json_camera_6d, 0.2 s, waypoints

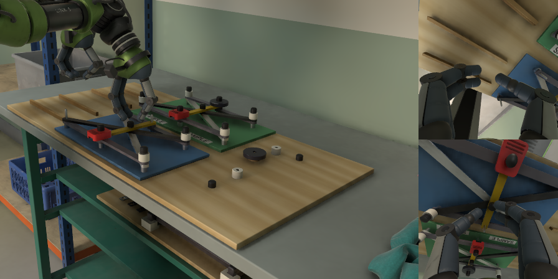R -174 -59 1063, -4 93 37, -91 -18 36, 21, tips 0 -19 145, 12 19 147, -12 18 147. L -349 -164 1249, -3 93 37, 93 17 -33, 21, tips 0 20 129, 12 -19 131, -12 -19 131. Base. Camera 429, 4 -93 -37
{"right": {"position": [-0.174, -0.059, 1.063], "rotation": [-0.406, 0.324, -0.855, -0.913, -0.184, 0.364], "gripper": 0.021, "thumb": [0.000, -0.019, 0.145], "index": [0.012, 0.019, 0.147], "middle": [-0.012, 0.018, 0.147]}, "left": {"position": [-0.349, -0.164, 1.249], "rotation": [0.372, -0.333, 0.867, 0.928, 0.166, -0.334], "gripper": 0.021, "thumb": [0.000, 0.020, 0.129], "index": [0.012, -0.019, 0.131], "middle": [-0.012, -0.019, 0.131]}, "base": [0.000, 0.000, 0.000]}

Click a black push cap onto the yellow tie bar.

{"right": {"position": [-0.169, -0.058, 1.060], "rotation": [-0.406, 0.324, -0.855, -0.913, -0.184, 0.364], "gripper": 0.021, "thumb": [0.000, -0.020, 0.145], "index": [0.012, 0.019, 0.147], "middle": [-0.012, 0.019, 0.147]}, "left": {"position": [-0.349, -0.164, 1.249], "rotation": [0.372, -0.332, 0.867, 0.928, 0.166, -0.334], "gripper": 0.021, "thumb": [0.000, 0.020, 0.129], "index": [0.012, -0.019, 0.131], "middle": [-0.012, -0.019, 0.131]}, "base": [0.000, 0.000, 0.000]}
